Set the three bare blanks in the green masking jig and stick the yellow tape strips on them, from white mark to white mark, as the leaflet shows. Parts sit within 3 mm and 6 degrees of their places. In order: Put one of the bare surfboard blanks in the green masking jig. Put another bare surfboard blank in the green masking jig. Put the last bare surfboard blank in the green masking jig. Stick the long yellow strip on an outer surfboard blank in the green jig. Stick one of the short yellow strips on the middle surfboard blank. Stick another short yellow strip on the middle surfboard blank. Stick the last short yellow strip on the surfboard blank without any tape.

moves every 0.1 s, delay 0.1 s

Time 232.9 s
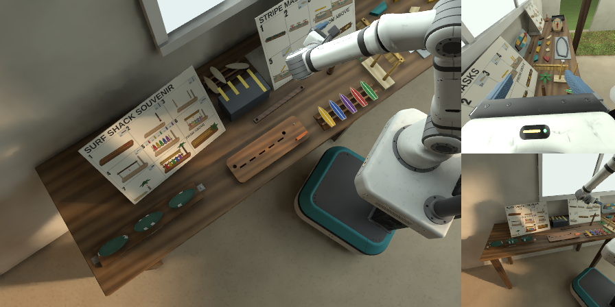C572 R587725418565538566570503429110e608634355

hold
B499500503
B495500510
B489500522
B484500537
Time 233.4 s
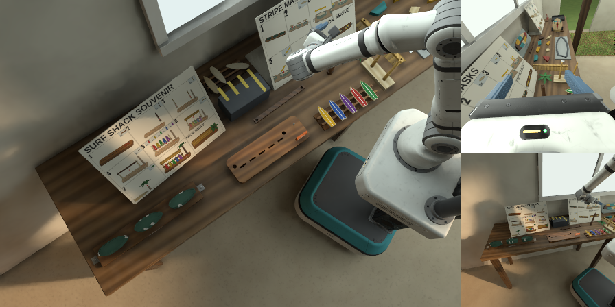C572 R587726417564538566571503430110e608634354

R501499498 B479500550
R499500499 B475500564
R499500499 B471500579
B467500591
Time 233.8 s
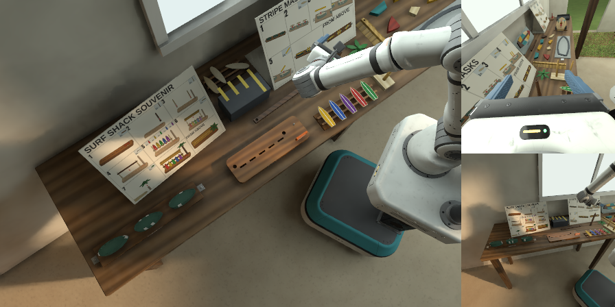C572 R588725405558538572577503436110e614634346

B463500605
R500500499500499500500 B461499618
B460500626
B459499636
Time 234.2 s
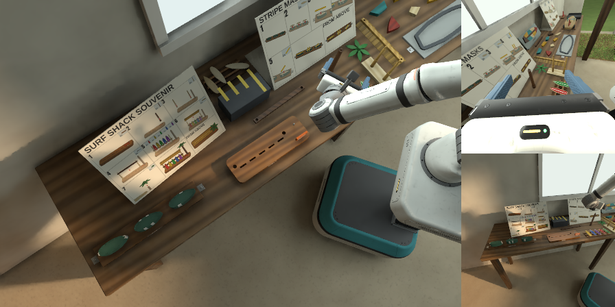C572 R590725384544538581587503451110e625634332

R502499500 B459498640
B461500640
R497501498 B462498643
B462495640
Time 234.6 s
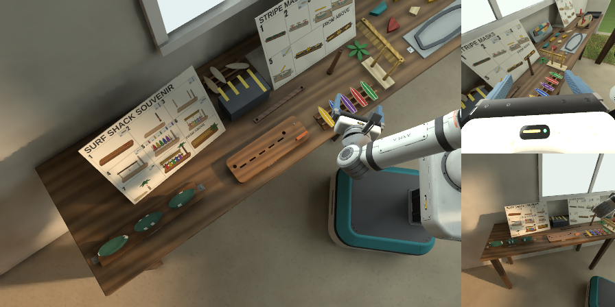C572 R594726357525538589596503472110e641634314

B467499627
B469500619
R497501497 B470496607
B474497595
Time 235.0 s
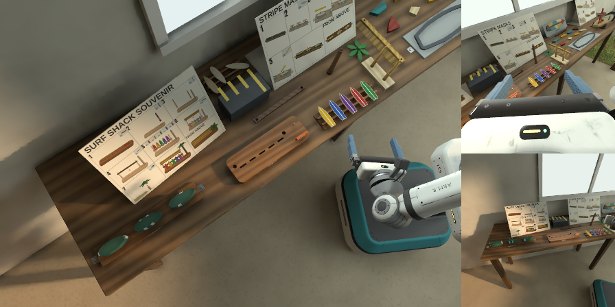C572 R601726330503538593600503495110e657634300

R501500503 B480501577
B483499562
R500500504 B488498547
hold
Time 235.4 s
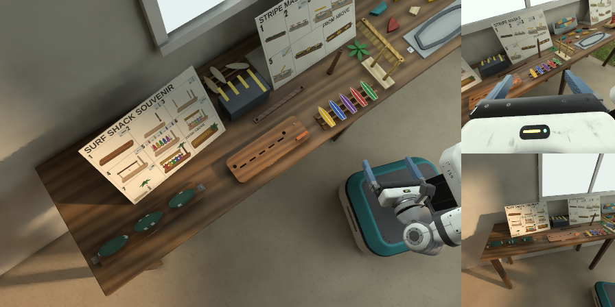C572 R609725317490538592600503509110e669634293

R497501497
R498501500500501500500
R502499505
hold
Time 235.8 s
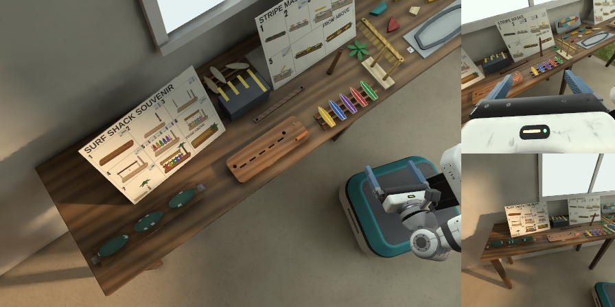C572 R609725314488538592599504512110e671634291

hold
hold
hold
hold
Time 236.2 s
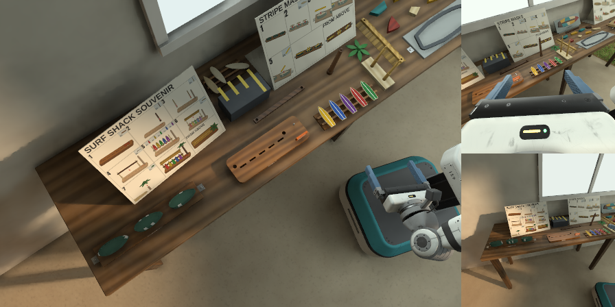C572 R609725313488538592599504512110e671634291

hold
B500500500
B501500500
B503500500
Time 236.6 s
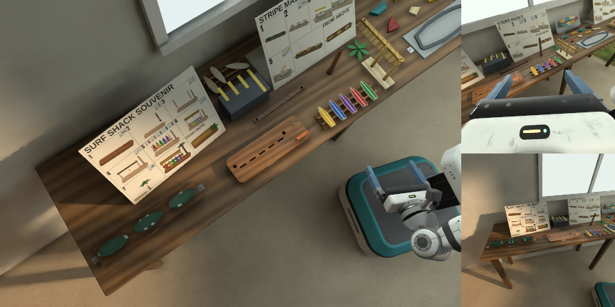C572 R609725313488538592599504512110e671634291

B507500500
B511500501
B514500501
B517500501
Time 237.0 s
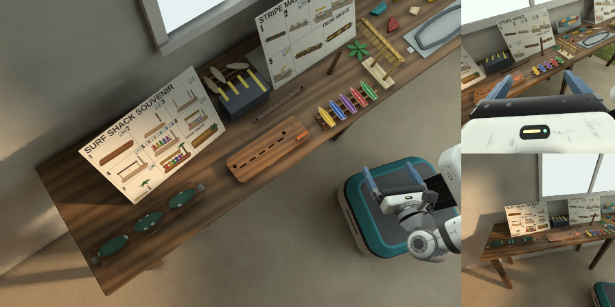C572 R606725312488538592599504512110e669634290

B521500500
B525500500
B528500500
B531500500
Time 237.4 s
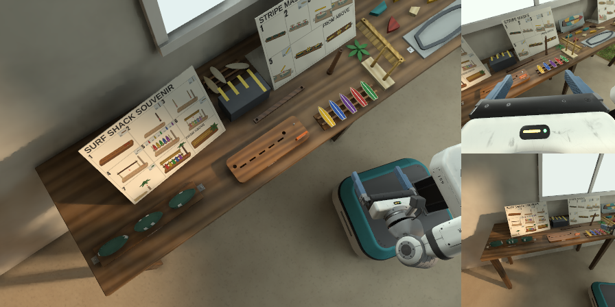C572 R598725309487538592599504513110e661634287

B534500499
B537500499
B540500500
B543501501
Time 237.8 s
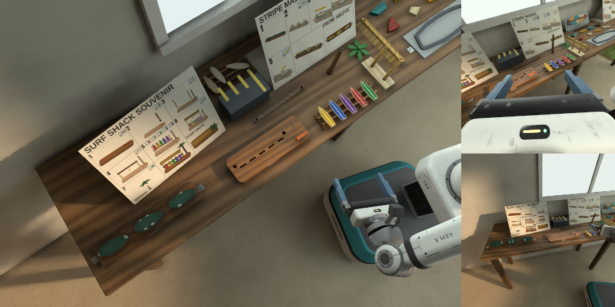C572 R584725304487538591599504513110e649634283

B545501502
B547501502
B549501501
B551501501
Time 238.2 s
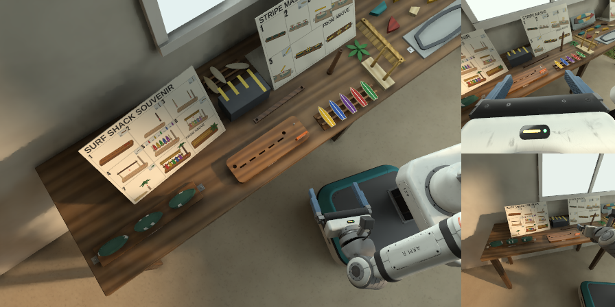C572 R567725297486538591599504514110e632634276

B553501501
B555501501
B556501500
B556501500
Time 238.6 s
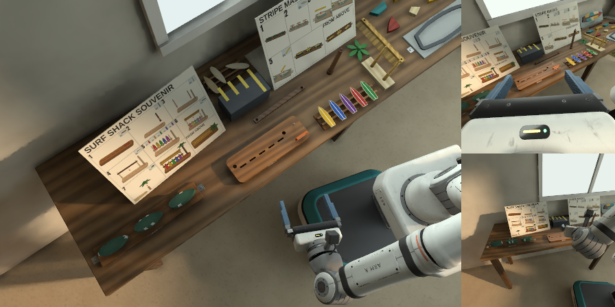C572 R546726289485538591599504515110e612634269

B557501500
B558501499
B558501498
B557501498
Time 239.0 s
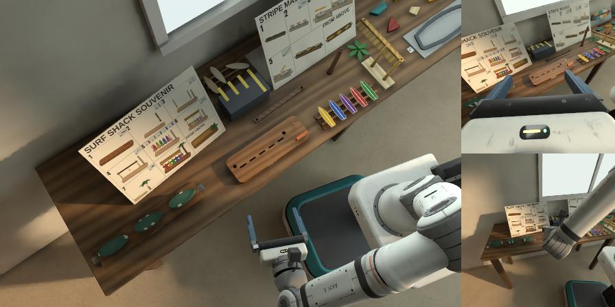C572 R524726279484538591599504516110e590634261

B557501498
B557501497
B557501496
B555501496
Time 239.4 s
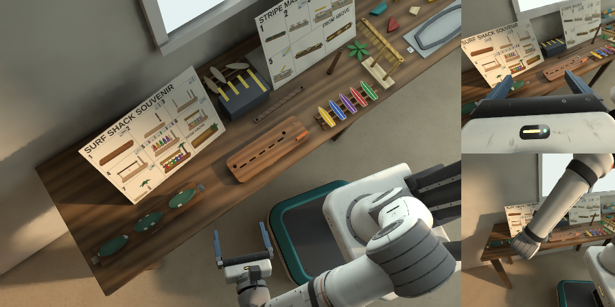C572 R503726270483538591598504517110e569634252

B554501496
B553501496
B551501496
B549501496
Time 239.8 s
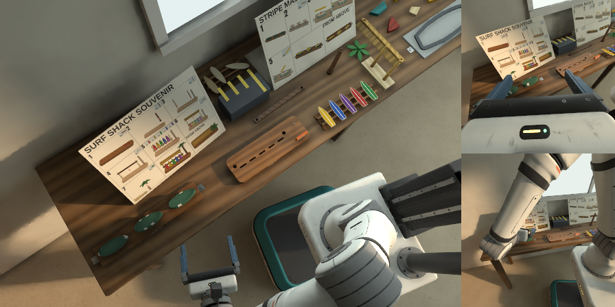C572 R482726261482538591598504518110e548634244

B547501495
B545501495
B543501495
B540501495
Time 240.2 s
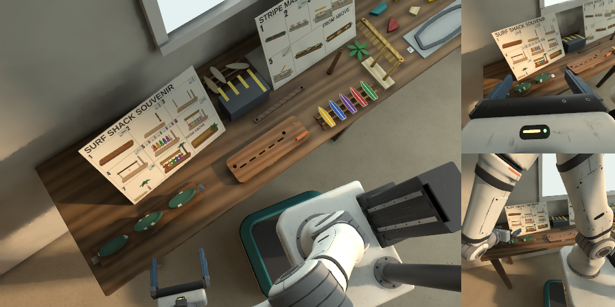C572 R465726253481538591598503519110e530634236

B537501495
B534501495
B532501494
B528501494
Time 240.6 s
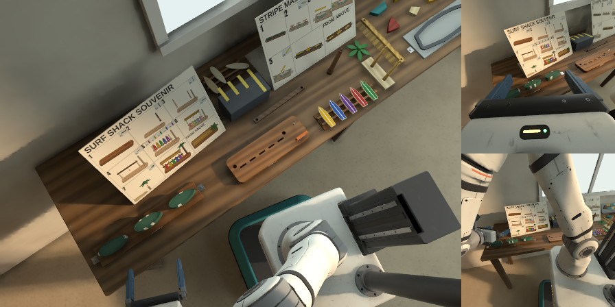C572 R451726247481538590598503519110e516634230

B525501494
B522500494
B518500495
B514500495
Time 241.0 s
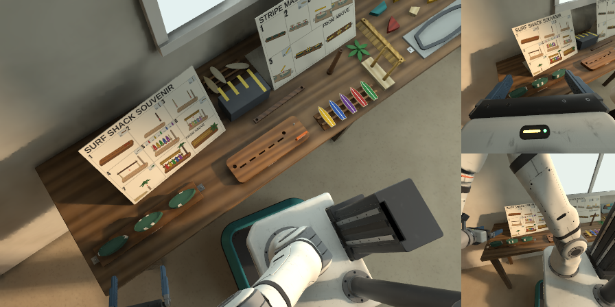C572 R442726243481538590598504519110e506634226

B511500495
B508500495
hold
hold
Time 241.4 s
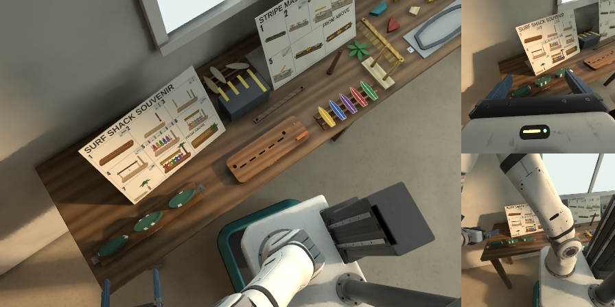C572 R438726242481538590598503519110e502634224

hold
hold
hold
hold
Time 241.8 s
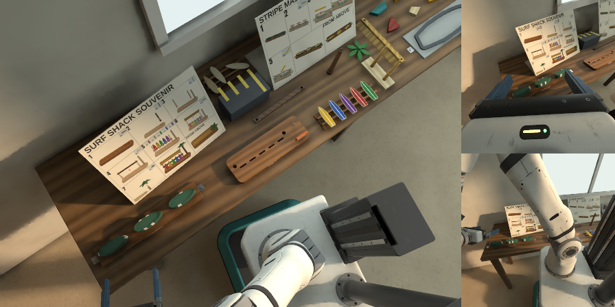C572 R438726242481538590598504519110e501634224

hold
R501500506498500500500 B500500500
R503501514496499499496
R506502528492498499500
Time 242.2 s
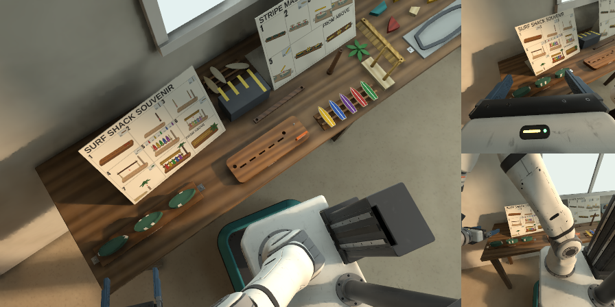C572 R438726244481540590598504519110e502634225

R508502540490497499495
R510502549488497499500
R511502554488497498497
R512502556489496499500
